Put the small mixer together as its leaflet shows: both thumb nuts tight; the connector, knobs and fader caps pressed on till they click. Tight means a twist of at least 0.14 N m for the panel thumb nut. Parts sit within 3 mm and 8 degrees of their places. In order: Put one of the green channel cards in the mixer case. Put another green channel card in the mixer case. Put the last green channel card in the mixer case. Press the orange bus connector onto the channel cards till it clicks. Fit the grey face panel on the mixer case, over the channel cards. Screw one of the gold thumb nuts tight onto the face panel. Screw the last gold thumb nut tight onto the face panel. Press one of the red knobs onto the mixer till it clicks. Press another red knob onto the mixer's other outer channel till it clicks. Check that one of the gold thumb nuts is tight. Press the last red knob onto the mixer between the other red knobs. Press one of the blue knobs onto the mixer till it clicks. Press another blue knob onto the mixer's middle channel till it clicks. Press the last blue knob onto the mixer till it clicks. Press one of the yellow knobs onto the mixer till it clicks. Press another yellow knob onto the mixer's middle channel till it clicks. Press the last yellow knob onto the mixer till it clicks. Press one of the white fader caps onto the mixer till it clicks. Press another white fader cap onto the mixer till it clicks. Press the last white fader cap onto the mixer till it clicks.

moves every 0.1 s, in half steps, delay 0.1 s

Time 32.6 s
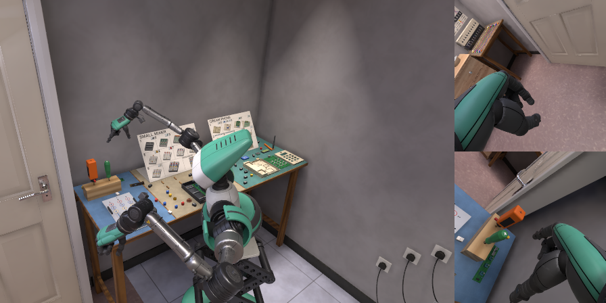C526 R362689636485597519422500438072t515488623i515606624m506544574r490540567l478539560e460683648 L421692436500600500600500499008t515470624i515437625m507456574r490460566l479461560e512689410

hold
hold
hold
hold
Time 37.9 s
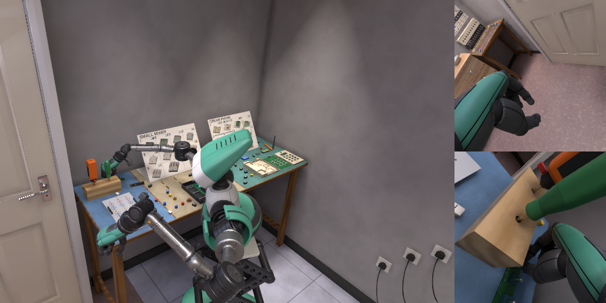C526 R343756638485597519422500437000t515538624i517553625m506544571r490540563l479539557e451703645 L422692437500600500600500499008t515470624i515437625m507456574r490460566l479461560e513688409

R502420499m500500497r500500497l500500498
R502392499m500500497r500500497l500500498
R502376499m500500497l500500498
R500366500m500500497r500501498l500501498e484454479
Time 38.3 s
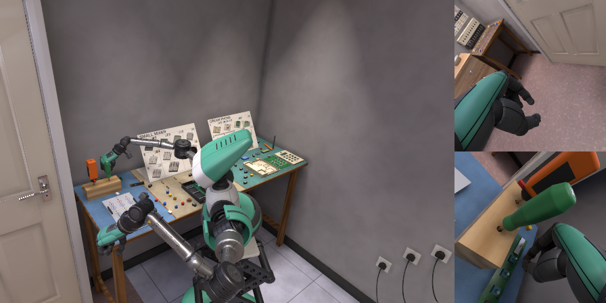C526 R343741637485597519422500437000t515540623i517550625m506544567r491540560l479539554e451699645 L422692437500600500600500499008t515470624i515437625m507456574r490460566l479461560e513688409

R501366497499498498500m500500497l500501498e480446470
R510368489500494500500i501492497m500501498r499501499e483442470
R521376474500486500500m500501498r499501499l500501499e492452477
R550410449502470499500l500501499e515474505
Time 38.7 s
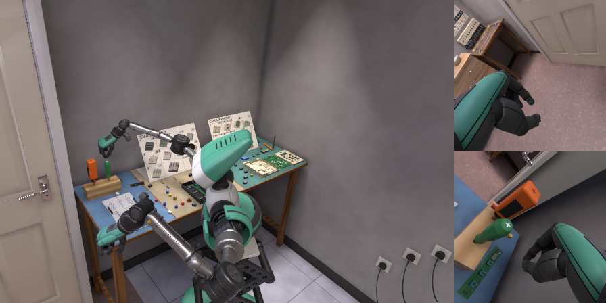C526 R343714637484597518423500436000t515540623i517550625m506544564r490540558l479540552e448689640 L422692437500600500600500499008t515470624i515437625m507456574r490460566l479461560e513689409

R574446423502456499500t501504499i501495498r500501498l500501499
R592482410502448499500t500501500i500498500m500500501r500502500l500500501
R594492403500444500500t500501500m500499503r500501502
R595500400499442498500i501498499m500499504r500500503l501499503
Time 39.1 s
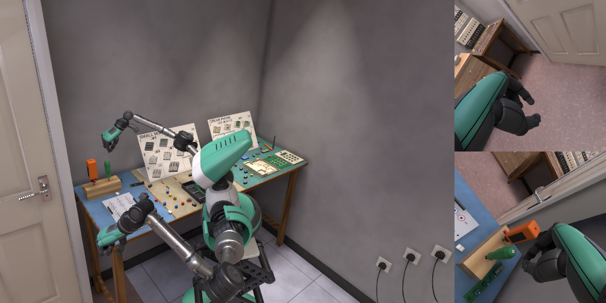C526 R356701623480597515443501418000t515539624i517551625m506545563r490542556l478541551e453687644 L422692436500600500600500499008t515470624i515437625m507456574r490460566l479461560e512689409

R594500399499442498500t501503499i501497499
R594502399499444498500t501504499i501496499m500500502r500499502e520506516
R573502424499458498500t500506499i500498499l500500501
R535502463498478497500t500506499m500500501
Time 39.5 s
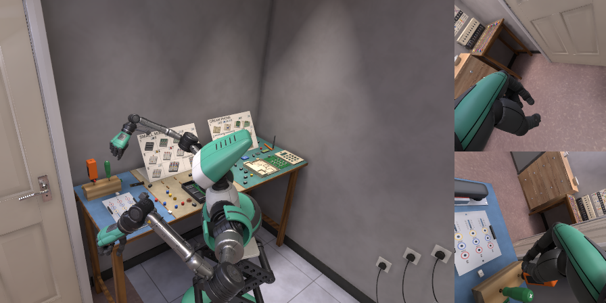C526 R375701603475597506479501402000t515538624i518549625m506544567r490542560l479540554e459690649 L422692437500600500600500499008t515470624i515437625m507456574r490460566l479461560e512689409

hold
hold
R500502500
hold
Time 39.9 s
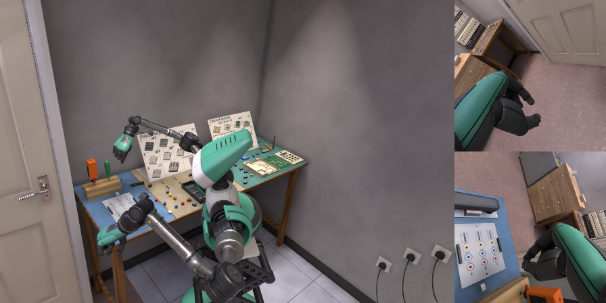C526 R379701598476597503488500401000t514540624i517551625m506544568r490541560l478540555e459690650 L422692437500600500600500499008t515470624i515437625m507456574r490460566l479461560e513689409

hold
B502501500
Ri501496499 B509505500
Rt501503499 B518510500
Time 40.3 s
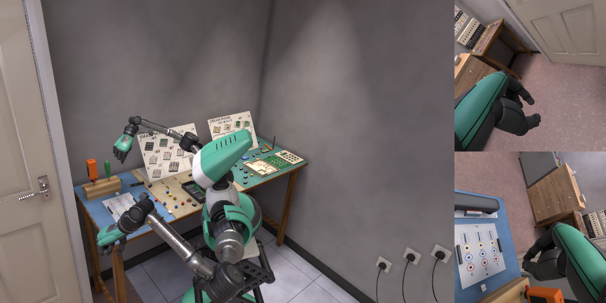C526 R380701598476597503488500401000t514540624i517551625m506544568r490541560l478540555e459690650 L422692437500600500600500499008t515470624i515437625m507456574r490460566l479461560e512689409

B526514499
B529516499
B527515499
B519511500
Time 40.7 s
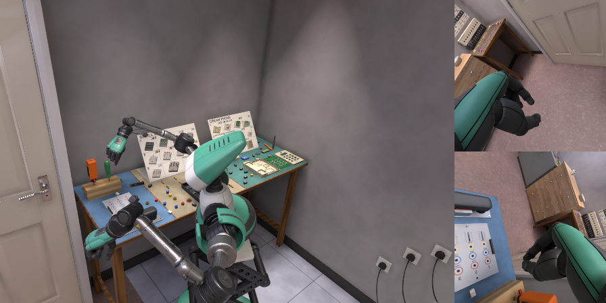C526 R371701592477597503488500401000t515540624i517551626m506544568r490541560l478540555e451690643 L413692430500600500600500499008t515470624i515437625m507456574r490460566l479461560e504689403

hold
hold
hold
hold
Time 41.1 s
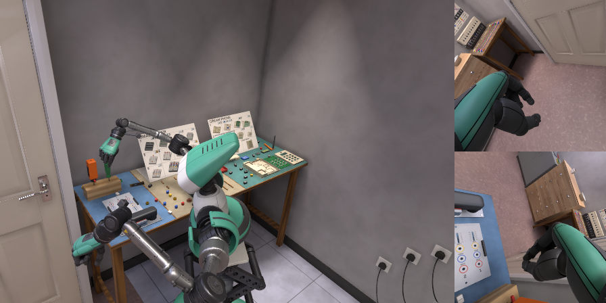C526 R367701588477597503488500401000t515540624i517551626m506544568r490541560l478540555e447690640 L409692426500600500600500499008t515470624i515437625m507456574r490460566l479461560e500689399

hold
Ri500497499
hold
Ri501497499
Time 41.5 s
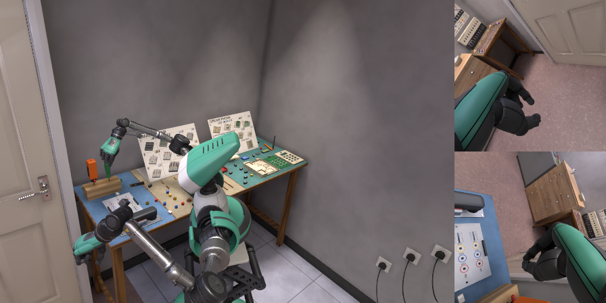C526 R367701588477597503488500401000t515540624i517551626m506544568r490541560l478540555e447690640 L409692426500600500600500499008t515470624i515437625m507456574r490460566l479461560e500689399

hold
hold
R498500501
R494500509500504500500t500501499i500499499m500500501r500500501l501500501
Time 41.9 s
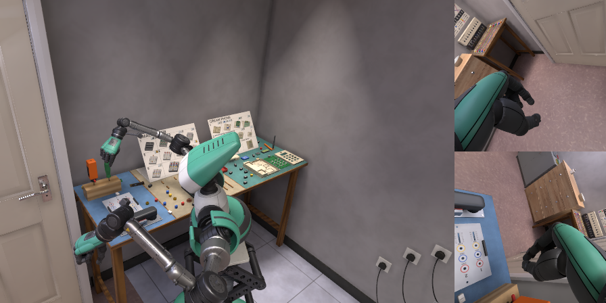C526 R367701589477597503488500401000t515540624i518551626m506544568r490541560l478540555e447690640 L409692427500600500600500499008t515470624i515437625m507456574r490460566l479461560e500689399

R488498522499512498500t500496499i499505500m500499504r500500502l501499502
R474498545498524497500t500491500i499511501m500500505l501498503
R463500567500534496500t500490500i498512500m500500505r500500502l500499503
R449502590498544494500t500493501i498508500r500500502
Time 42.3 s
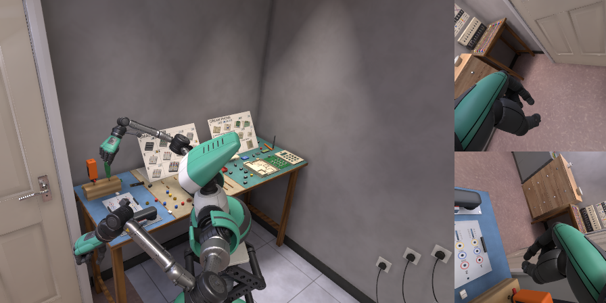C526 R365701593478597504480500402000t515536623i517556626m506543571r490541562l479539557e447690640 L409692427500600500600500499008t515470624i515437625m507456574r490460566l479461560e500689399

R440500606498552494500r500500502
R434500615496558493500t500500501i499501500r500500502l500500501e486484485
R432500616496560493500t500501500
R433504617497560495500r500499501
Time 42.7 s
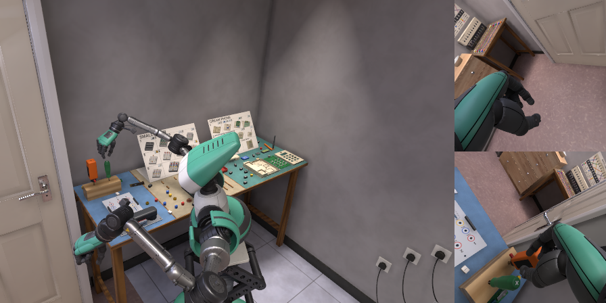C526 R353701613485598509448500414009t515529624i515564626m506544574r490541565l479539559e445689638 L409692427500600500600500499008t515470624i515437625m507456574r490460566l479461560e500689399

R434518612497558495500r500499501
R447554591498546497500
R463592564499532498500
R482618535501516502500t500501500
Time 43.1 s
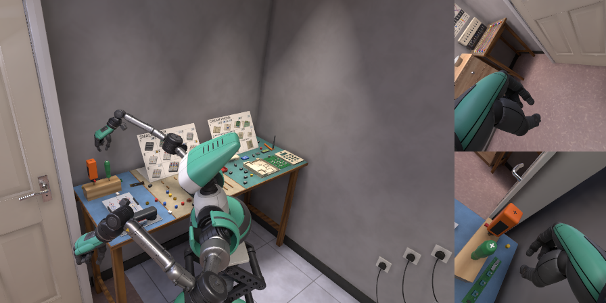C526 R341705634493599510420500440008t515530624i515564626m506544574r490540566l479539559e438687632 L409692427500600500600500499008t515470624i515437625m507456574r490460566l479461560e500689399

R494624513501506502500e527542535
R501612502501502502500
R502592499
R502566499
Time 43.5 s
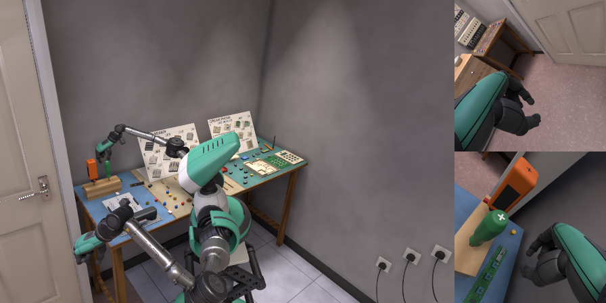C526 R338729639494599510416501446007t515531624i515564626m506544574r490540566l479539559e442695637 L409692427500600500600500499008t515470624i515437625m507456574r490460566l479461560e500689399

R499540498
R500518500
hold
hold
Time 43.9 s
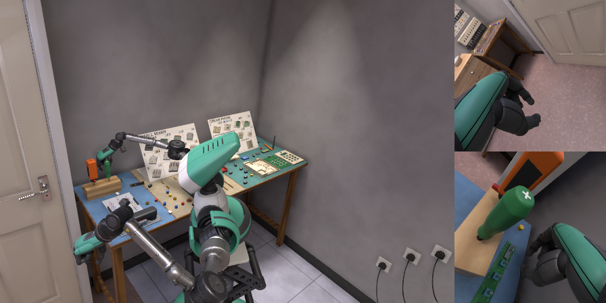C526 R338739639494599510416500446007t515531624i515564626m506544574r490540566l479539559e443699638 L409692427500600500600500499008t515470624i515437625m507456574r490460566l479461560e500689399

hold
hold
R500504500
R501512497
R502524496500498500500
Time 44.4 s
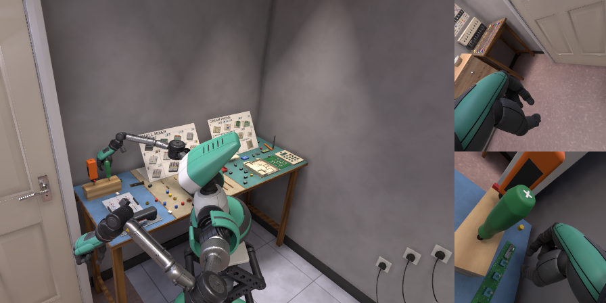C526 R339740639494599510416500446007t515531624i515564626m506544574r490540566l479539559e443699639 L409692427500600500600500499008t515470624i515437625m507456574r490460566l479461560e500689399

R502536496
R502548496
R503556493500498500500
R502554496
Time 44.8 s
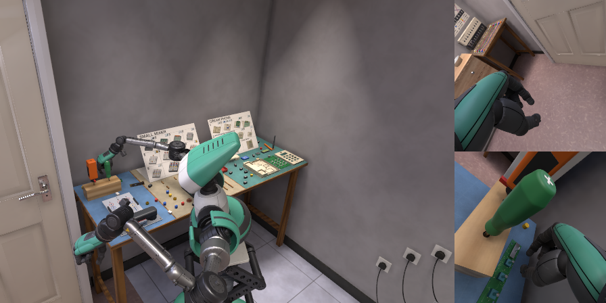C526 R339746638494599510416500446007t515531624i515564626m506544574r490540566l479539559e444701639 L409692427500600500600500499008t515470624i515437625m507456574r490460566l479461560e500689399

R502546499
R500530500
R502518499
R500508500
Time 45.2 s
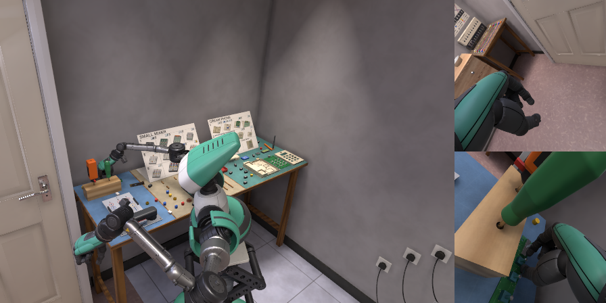C526 R339756637494599510417500445007t515531624i515564626m506544574r490540566l479539559e444704639 L409692427500600500600500499008t515470624i515437625m507456574r490460566l479461560e500689399

hold
hold
hold
Rt500504500i500496500
hold
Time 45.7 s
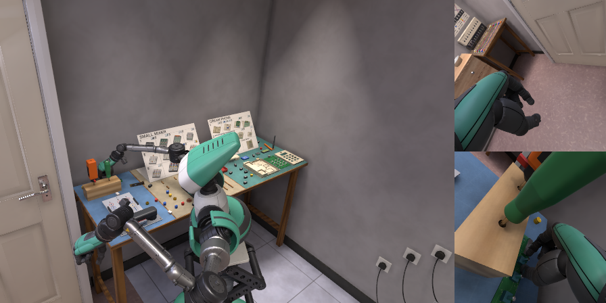C526 R339757637493599510417500445007t515532624i515564626m506544574r490540566l479539559e444704639 L409692427500600500600500499008t515470624i515437625m507456574r490460566l479461560e500689399

Rt500504500i500496500
Rt500504500i500496500
Rt500504500i500496500
Rt500504500i501495500
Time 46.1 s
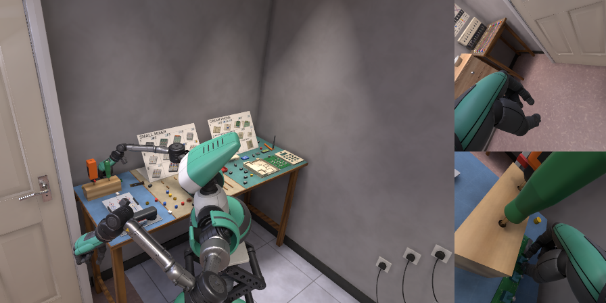C526 R339757637493599510417500445000t515537624i516559626m506544574r490540566l479539559e444704639 L409692427500600500600500499008t515470624i515437625m507456574r490460566l479461560e500689399

Rt500504500i501495500
Rt500501499i500498499
Rt501505498i501494497m500500499r500500499l500500499
Rt501510496i502490495m500500497r500500497l501500497
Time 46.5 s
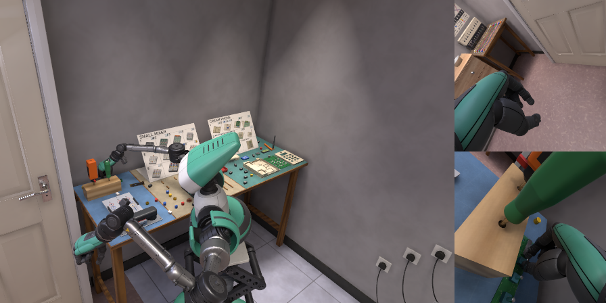C526 R339757637493599510417500445000t515538624i516556626m506544574r490540566l479539559e444704639 L409692427500600500600500499008t515470624i515437625m507456574r490460566l479461560e500689399

Ri502490497
Rm500500497r500500497l501501497
Ri501490497m500500497r500500497
Rm500500497r500500497l500501498
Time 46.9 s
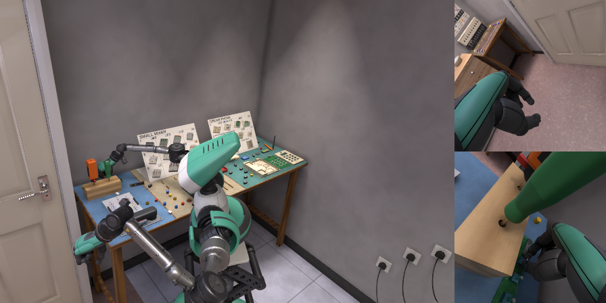C526 R339757637493599510417500445000t515539624i517555626m506544570r490540562l479539556e444704639 L409692427500600500600500499008t515470624i515437625m507456574r490460566l479461560e500689399

Rm500500497r500500497l500500498
hold
R502494499m500500497r500501497l500501498
R502490499
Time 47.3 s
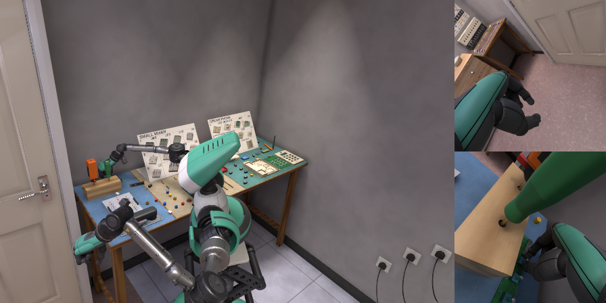C526 R339757637493599510417500445000t515539624i516555626m506544567r490540559l479540553e444704639 L409692427500600500600500499008t515470624i515437625m507456574r490460566l479461560e500689399

R500484500m500500497l500501498
R500480500r499501499l500501499
R500474500
R500470500m500501498r500501499
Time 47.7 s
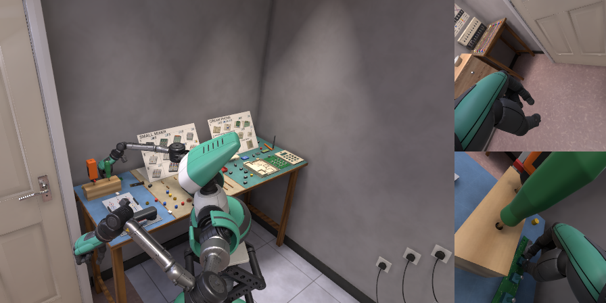C526 R339754637494599510417500445000t515539624i516555626m506544564r490541557l478541551e444704639 L409692427500600500600500499008t515470624i515437625m507456574r490460566l479461560e500689399

R500466500
R502462499
R502454499t502509497r499501499
R500450500e498480497
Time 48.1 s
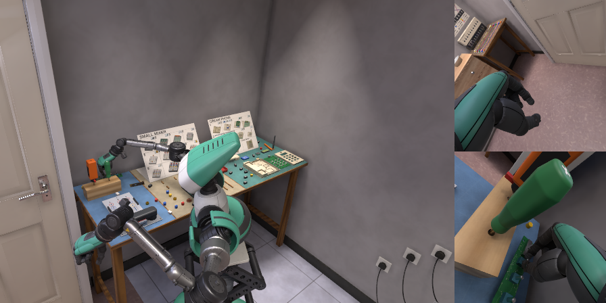C526 R339747637493599510417500445000t515539624i516555626m506545562r490542556l478542551e444702639 L409692427500600500600500499008t515470624i515437625m507456574r490460566l479461560e500689399

R500450500
R500452500
R502458499
R500466500
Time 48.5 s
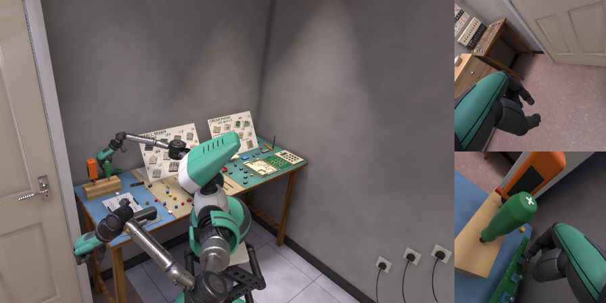C526 R339737637493599510417500445000t516539624i516555626m506545562r489542556l478542551e444699639 L409692427500600500600500499008t515470624i515437625m507456574r490460566l479461560e500689399

R500480500
hold
hold
R500488500
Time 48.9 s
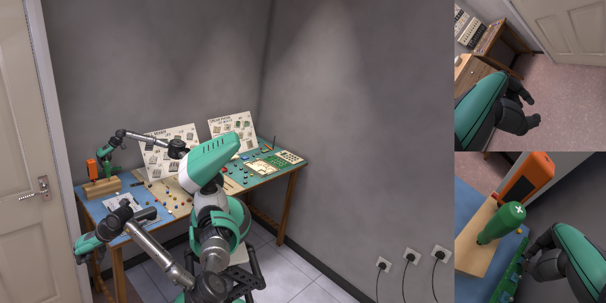C526 R339734637493599510417500445000t516539624i516555626m506545562r489542556l478542551e443698638 L409692427500600500600500499008t515470624i515437625m507456574r490460566l479461560e500689399

R502474499
R502448499
R502424499
R502398499
